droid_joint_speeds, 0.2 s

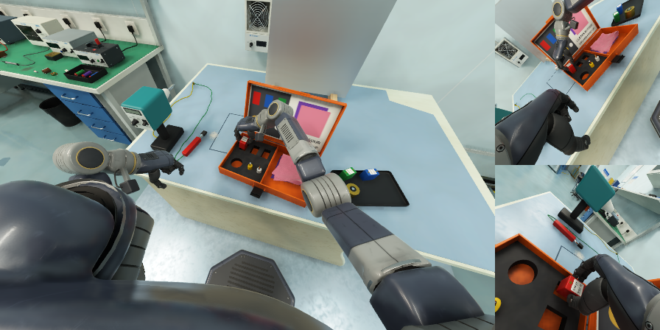R joints -23 64 -17 29 49 -62 -61, 599 183 72, 10 11 -99, 14 98 12, 25, tips 16 25 124, 24 65 126, 7 65 125, -10 43 56, -22 42 51. L joints 107 28 -57 128 66 -110 -33, 298 339 142, 0 0 -100, -90 43 0, 33, tips 15 -14 124, 15 -80 126, 7 -44 74, -10 -40 66, -22 -39 59. Torso joints 523. Base. Camera 101 21 616, 55 16 -82, 28 -96 0

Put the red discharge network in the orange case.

[0.00, 0.00, 0.01, -0.05, 0.02, -0.02, -0.10, 0.89, 0.000, 0.000, 0.000, 0.000, 0.000, 0.000, 0.000, 0.000, 0.000, 0.000, 0.000, 0.000, 0.000, 0.000, 0.000, 0.00, 0.00, 0.00, 0.00, 0.00, 0.00, 0.00, 0.65, 0.000, 0.000, 0.000, 0.000, 0.000, 0.000, 0.000, 0.000, 0.000, 0.000, 0.000, 0.000, 0.000, 0.000, 0.000, 0.000, 0.000, 0.000, 0.00]
